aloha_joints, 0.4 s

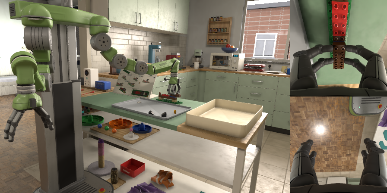R joints 36 -38 88 67 109 161 -17, 352 -396 96, 0 0 -100, 0 100 0, 126, tips 18 -74 147, 18 74 147, -18 74 147, -18 -74 147. L joints 67 44 19 39 137 123 -18, 314 747 63, 2 5 -100, -2 100 5, 26, tips 19 22 129, 18 -20 128, -18 -20 129, -18 22 129. Torso joints 666. Base. Camera 1162 -743 407, -59 78 -21, 79 61 3
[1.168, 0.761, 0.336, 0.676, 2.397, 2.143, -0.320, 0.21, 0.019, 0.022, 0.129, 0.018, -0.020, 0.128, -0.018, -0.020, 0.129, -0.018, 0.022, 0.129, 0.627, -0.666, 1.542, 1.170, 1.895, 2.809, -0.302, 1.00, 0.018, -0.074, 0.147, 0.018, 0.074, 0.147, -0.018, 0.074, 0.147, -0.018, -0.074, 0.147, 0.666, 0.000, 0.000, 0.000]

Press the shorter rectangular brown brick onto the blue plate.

[1.169, 0.761, 0.327, 0.670, 2.402, 2.137, -0.315, 0.09, 0.019, 0.020, 0.128, 0.018, -0.016, 0.127, -0.018, -0.016, 0.127, -0.018, 0.018, 0.128, 0.622, -0.671, 1.550, 1.168, 1.890, 2.812, -0.302, 1.00, 0.018, -0.074, 0.147, 0.018, 0.074, 0.147, -0.018, 0.074, 0.147, -0.018, -0.074, 0.147, 0.665, 0.000, 0.000, 0.000]
